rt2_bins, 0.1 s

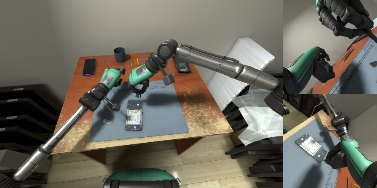R 468 7 848, 7 -7 -100, -10 99 -7, 0, tips 13 38 125, 21 48 122, 4 53 122, -9 33 67, -19 34 62. L 590 99 824, 73 -26 -63, -52 38 -76, 10, tips 17 -29 107, 18 -65 108, 6 -43 74, -10 -40 66, -21 -40 60. Base. Head 0 44. Camera 148 0 1257, 60 0 -80, 0 -100 0

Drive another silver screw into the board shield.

0 128 128 128 128 128 116 254 128 128 128 128 128 128 128 128 128 128 128 128 128 128 128 128 128 128 128 128 128 228 128 128 128 128 128 128 128 128 128 128 128 128 128 128 128 128 128 128 128 128
